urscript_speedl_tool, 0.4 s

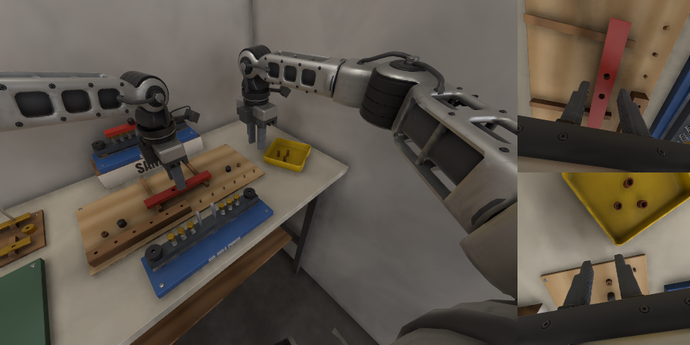R -7 326 499, 0 100 0, 65 0 -76, 30. L -198 338 354, 0 100 0, 65 0 -76, 38. Base. Camera 385, 0 67 75, 100 0 0

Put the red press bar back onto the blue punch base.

speedl(in_tool([0.000, 0.000, 0.000, 0.00, 0.00, 0.00]), a=5) # right
rq_move(186) # right
speedl(in_tool([0.001, 0.000, 0.048, 0.00, 0.00, 0.00]), a=5) # left
rq_move(166) # left
set_base([0.000, 0.000, 0.000])
